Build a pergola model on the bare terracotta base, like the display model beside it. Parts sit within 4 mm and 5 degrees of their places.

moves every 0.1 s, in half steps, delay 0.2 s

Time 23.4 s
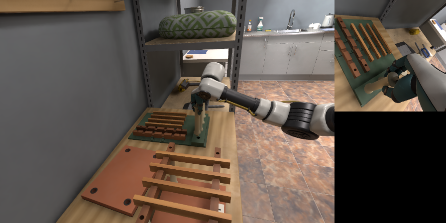C528 R528599427500600500476500597013t515531624i524562625m506556625r490542556l478542551e599580361

R406498439503486499500
R408498439502486501500m500494497
R411498438500484500500
R413498435500484500500
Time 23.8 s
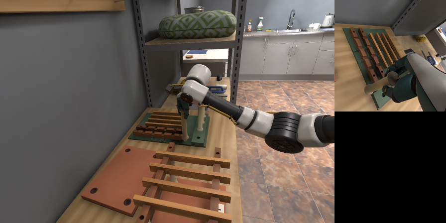C528 R510599416500600500467500594013t515531624i524562626m506556625r490543556l478542551e581582352

R415498431500486500500
R418498426502486501500
R420498423502484501500
R425498418499484502500
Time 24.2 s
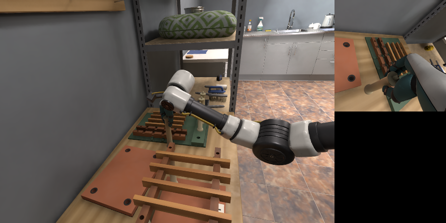C528 R492599404501600500457500590013t516531624i524562626m506556625r490543556l478542551e567581341

R430498414499486502500
R436496411500486500500
R440498409502486501500
R442496405500486500500
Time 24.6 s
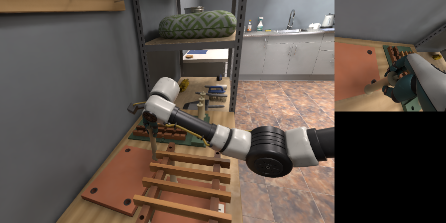C528 R477600388500600500448500585013t516531624i524562626m506556625r490543556l478542551e557579330

R446498403500486500500
R447496401500486500500
R451500403500486500500
R454498410499488502500
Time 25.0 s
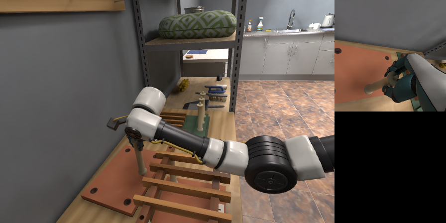C528 R466600369500600500440500580013t516531624i524562626m506556625r490543556l478542551e550577318

R460496418499488502500
R467496434500490500500
R476496451500494500500
R488496474
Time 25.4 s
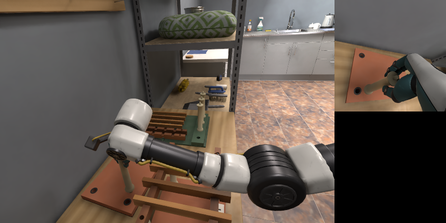C528 R456600352500600500433500574013t516531624i524562626m506556625r490543556l478542551e546574308

R497498489
hold
hold
R504496498502498501500
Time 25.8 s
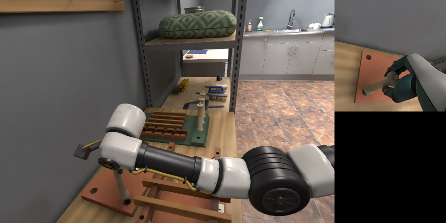C528 R454600347500600500432500573013t516531624i524562626m506556625r490543556l478542551e544572305

R508498495
R509500493
R508502495501500503500
R508504495
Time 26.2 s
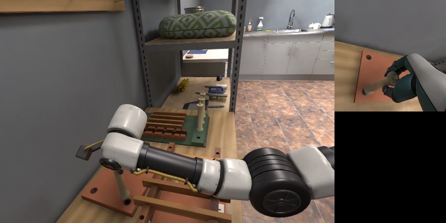C528 R454601347500600501431499573013t516531624i524562626m506556625r490543556l478542551e545573304

R508508495
R505508496502500501500
R503508495
R503506495501500503500
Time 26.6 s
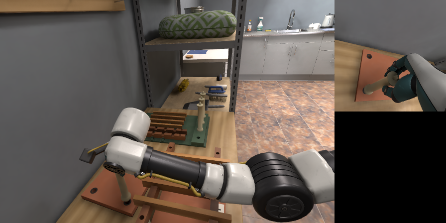C528 R455603347499600501431499573013t516531624i524562626m506556625r490543556l478542551e546576304

R504506498
R504508498
R503508499
R502508497
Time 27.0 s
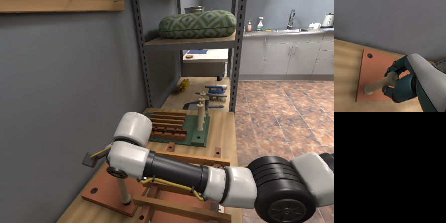C528 R456605347497600501431497573013t516531624i524562626m506556625r490543556l478542551e547578303

R501506498t500505499i500497500m500498500
R502508497t499492503i501503502m500503503r500499505l501499504
Rt499495503i501500502m500500503r500498510l501498509
Rt499498502i501498501m500499502
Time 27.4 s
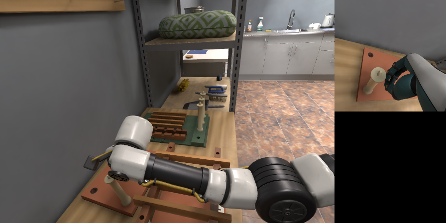C528 R456607347497600501431497573000t516543621i522555624m506551623r490543556l478541551e548579303

R501496498t499502501i501495500
Rt500504501i500495500
Rt500504500
Rt500501499i499499499m500499499
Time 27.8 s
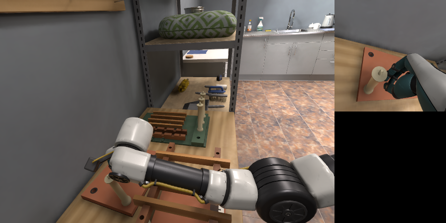C528 R456608346497600501431497573000t515539624i524553626m506551626r490541566l479539560e548579303

R504496500i500501499m500500499
R506496501t500497500i500504500m500504500
Rt500485500i500517500m500516500
Rt500473500i502530501m500527500
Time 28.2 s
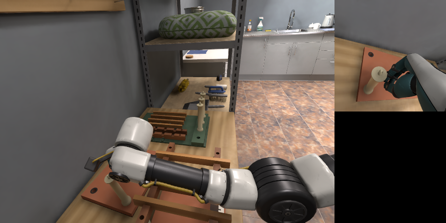C528 R456608347497600501431497573000t515540624i523552625m506551625r490541566l479539560e548579303

Rt500477500i500523500m500522500
Rm500514500
hold
hold
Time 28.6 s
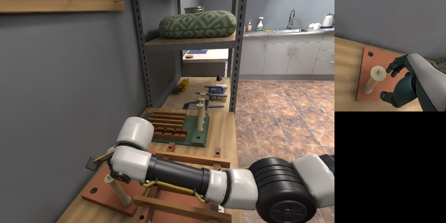C528 R456608347497600501431497573047t515516624i524579626m506577625r490541566l479539560e548579304

Rm500501500
hold
R500496493503500499500
R498496487505500496500
R495496481509500493500
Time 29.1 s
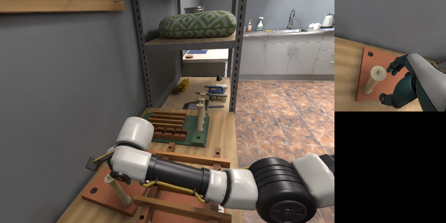C528 R456608347497600501431497573052t515513624i524580625m506580625r490541566l479539560e548579304

R493496477510500492500
R487496476512500491500
R484496476513500489500
R483496478513500489500
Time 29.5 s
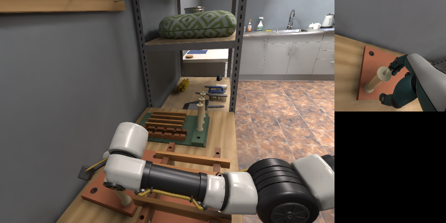C528 R455608344502600507431497573052t515513624i524580625m506580625r490541566l479539560e547577301

R486496480512502491500
R489494484510500494500
R492494486508500495500
hold
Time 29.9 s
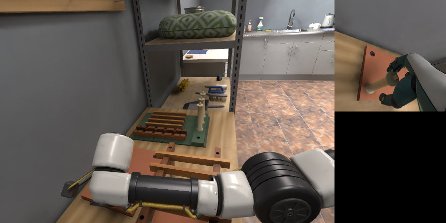C528 R452608340509598515432495573052t515513624i524580625m506580625r490541566l479539560e543570298

R500496496
hold
hold
hold
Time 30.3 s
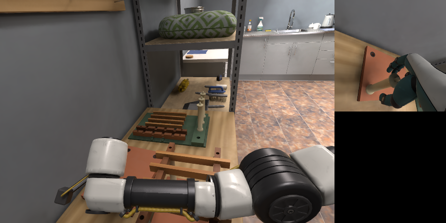C528 R451608339511598518431494572052t515513624i524580625m506580625r490541566l479539560e541567297

Rt500505500i500495500m500495500
hold
Rt500505500i500495500m500495500
Rt500504500i500495500m500495500
Rt500504500i500495500m500495500
Rt500504500i500495500m500495500
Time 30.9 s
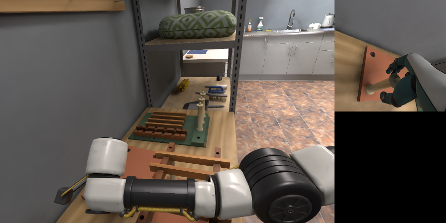C528 R451608340511598518431494572043t515517624i524575626m506575625r490541566l479539560e541567297

Rt500504500i500495500m500495500
Rt500505500i500495500m500495500
Rt500505500i500494500m500495500
Rt500505500i500494500m500495500
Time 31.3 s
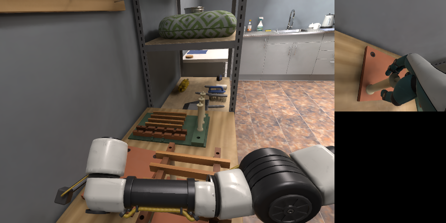C528 R451608340511598518431494572032t515522625i524569626m506569625r490541566l479539560e541567297

Rt500505500i500494500m500495500
Rt500505500i500494500m500495500
Rt500505500i500494500m500494500
Rt500502499i500498499m500499499
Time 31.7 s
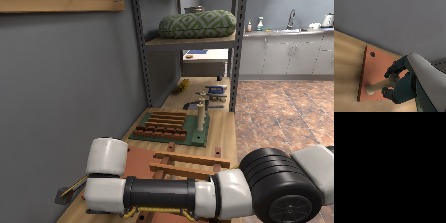C528 R451608340511598518431494572019t515528625i524562626m506563626r490541566l479539560e541567297

Rt500508497i499497498m500497498r500500499l500500499
Rt501514496i499495498m500496497r500500497l500500497
Rt501516495i499493497m499494497
Rt501514496i499493498m499493497r500500497l501500497
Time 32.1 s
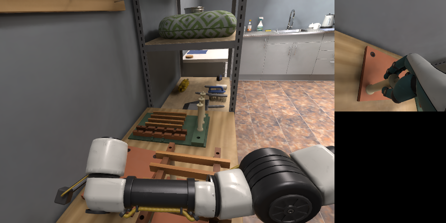C528 R451608340511598518431495572016t515529624i524559625m506561625r490541566l479539560e541567297

Rt501514496r500500497l501501498
Ri498493498l501501498
Rr500500497l500500498
hold
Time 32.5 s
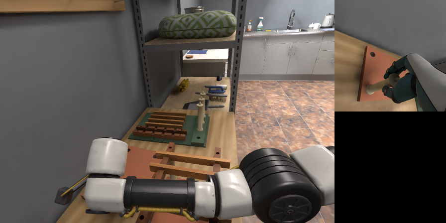C528 R451608340511598518431494572014t515531624i524559625m506561625r490541562l479540556e541567297

Rr500501497l500500498
hold
R504494500497500501500r500501498l500501498
R509494505495500504500
R510494511492500505500
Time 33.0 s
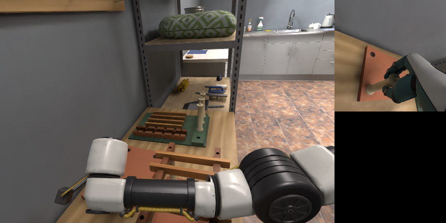C528 R451608340511598518431495572014t515530624i524559625m506560625r490541558l478540553e541567297

R510494511491500507500r500501499l500501499
R508492510491500507500
R509494508492500505500
R509494508492500505500
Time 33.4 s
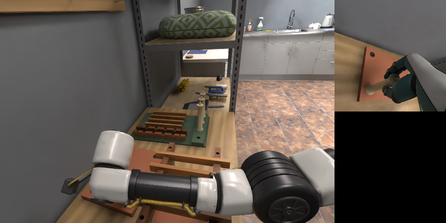C528 R452607342507599512431496573014t515530624i524559625m506560625r490542556l478541551e542570298

R509494508492500505500
R509494508490500506500
R509494508490500506500
R508494510492500505500
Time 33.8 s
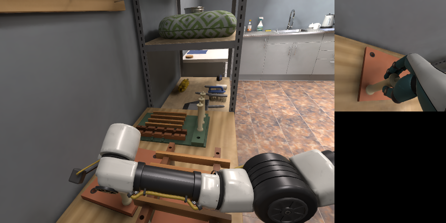C528 R453607343504600507431498573014t515530624i524559625m506560625r490542556l478542551e544573300

R509496508492500505500
R507500504
R504502500
R502504497
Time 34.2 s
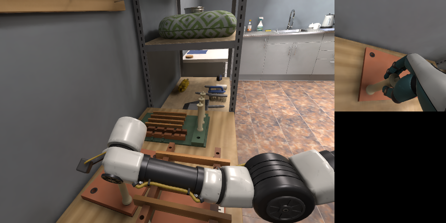C528 R454607345500600501432500573014t515530624i524559625m506560625r490542556l478542551e546575303

R501504498
R501504498
R503504499
hold
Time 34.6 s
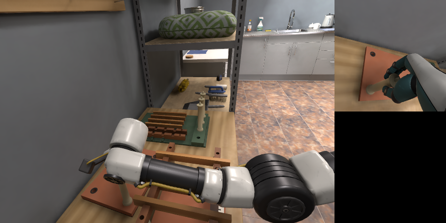C528 R454609345500600500432500573014t515530624i524559625m506560625r490542556l478542551e546576303

R502500497
hold
hold
R502500497t501507498i499496499m500497499
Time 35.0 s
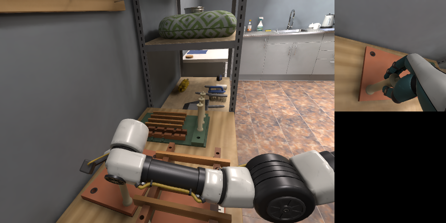C528 R454609346500600500432500573014t515530624i524559625m506560625r490542556l478542551e546576303

Rt501500500i500500501m500499500
Rt500498500i500502500m500502500
Rt500496500i500504500m500504500
Rt500492500i500511500m500509500r500499502l500499501
Ri500510499m500509500r500497503l500500503
Rt500497500m500505500r500499506l500499504
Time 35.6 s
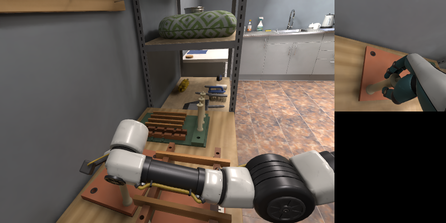C528 R454609345500600500432500573021t515527624i524562626m506564625r490542556l478542551e546576303

Rt500501500i500502500r500499504l501497504
Rr500500503l501498505
Rt500501500r500500502
Rr500500502
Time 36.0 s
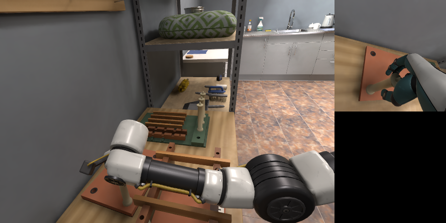C528 R454609345500600500432500573033t515523624i524571625m506570625r490540562l478539556e546576303

Rr500500502l500500501
Rr500500502
R502494497t500494500i500506500m501506500r500500502
R502480497
R502460497
R501434498m500502500
